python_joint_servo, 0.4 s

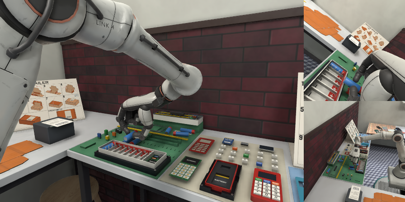R joints 5 23 91 25 95 -143, 605 147 48, 2 28 -96, -2 96 27, 3, tips 24 49 155, 25 83 157, 9 64 89, -14 60 80, -31 59 72. Torso joints 291. Base. Camera 97 -271 309, 83 53 -20, 53 -85 -3
arm.servo_j([0.091, 0.394, 1.586, 0.439, 1.667, -2.492])
arm.gripper.move(0.003)
arm.move_thumb(0.024, 0.049, 0.155)
arm.move_index(0.025, 0.083, 0.157)
arm.move_middle(0.009, 0.064, 0.089)
arm.move_ring(-0.014, 0.060, 0.080)
arm.move_little(-0.031, 0.059, 0.072)
torso.move(0.291)
base.move(0.000, 0.000, 0.000)

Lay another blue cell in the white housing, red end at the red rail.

arm.servo_j([0.030, 0.226, 1.813, 0.505, 1.544, -2.478])
arm.gripper.move(0.000)
arm.move_thumb(0.025, 0.057, 0.151)
arm.move_index(0.027, 0.075, 0.154)
arm.move_little(-0.030, 0.059, 0.072)
